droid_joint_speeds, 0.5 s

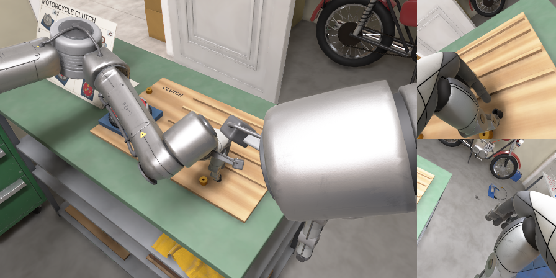R joints 82 93 -56 115 -93 76 -135, 535 -319 304, 0 0 -100, 100 0 0, 104, tips 9 -10 133, 25 112 135, 7 113 135, -11 113 131. L joints 82 27 -87 107 52 -100 128, 621 -17 51, 0 1 -100, -87 -50 0, 10, tips 15 -32 135, 17 -69 136, 7 -47 80, -11 -44 71. Torso joints 583. Camera 283 -391 659, 45 55 -71, 76 -65 -2

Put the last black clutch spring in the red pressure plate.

[0.00, 0.00, 0.00, 0.00, 0.00, 0.00, 0.00, 0.00, 0.000, 0.000, 0.000, 0.000, 0.000, 0.000, 0.000, 0.000, 0.000, 0.000, 0.000, 0.000, -0.06, -0.02, -0.04, -0.03, -0.08, 0.03, 0.02, 0.90, 0.000, 0.000, 0.000, 0.000, 0.000, 0.000, 0.000, 0.000, 0.000, 0.000, 0.000, 0.000, 0.000]
